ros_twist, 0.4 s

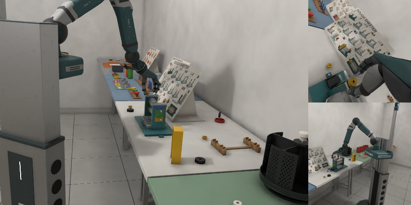R 503 -274 1025, 6 -10 -99, 87 -49 10, 52, tips 13 10 125, 21 75 125, 4 78 126. Base. Camera -943 -892 1389, 89 37 -26, 39 -92 6

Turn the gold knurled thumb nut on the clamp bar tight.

twist: {linear: {x: -0.017, y: 0.017, z: -0.002}, angular: {x: -0.23, y: 0.21, z: 0.40}}
gripper: {position: 0.015}
thumb: {thumb_x: 0.005, thumb_y: 0.083, thumb_z: -0.015}
index: {index_x: 0.001, index_y: -0.035, index_z: -0.008}
middle: {middle_x: 0.000, middle_y: -0.012, middle_z: -0.006}
cmd_vel: {linear: {x: 0.000, y: 0.000}, angular: {z: 0.000}}
